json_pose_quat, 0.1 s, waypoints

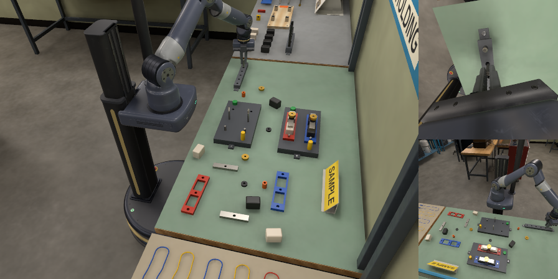R 331 480 901, 1 1 -100, 99 17 1, 9. Base. Camera 631 -1111 1816, -23 70 -67, 96 26 -6
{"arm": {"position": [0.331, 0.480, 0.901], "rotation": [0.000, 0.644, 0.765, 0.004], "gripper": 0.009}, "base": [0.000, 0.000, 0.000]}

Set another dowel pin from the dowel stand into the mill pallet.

{"arm": {"position": [0.345, 0.429, 0.924], "rotation": [-0.001, 0.644, 0.765, 0.005], "gripper": 0.000}, "base": [0.000, 0.000, 0.001]}
